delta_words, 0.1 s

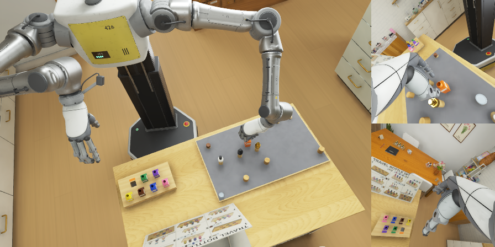R -374 706 369, 0 100 0, 5 0 -100, 104, tips 9 -10 133, 25 112 135, 7 113 135, -11 113 131. L 149 1150 579, 0 100 0, 99 0 16, 21, tips 14 -24 134, 16 -77 136, 7 -47 80, -11 -43 71. Base. Camera 1253, -11 86 50, 99 13 0

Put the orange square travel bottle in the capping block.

R right 0 L left 1 down 4 cw 1 close 1t500500500i500500500m500500500r500500500 B500500500
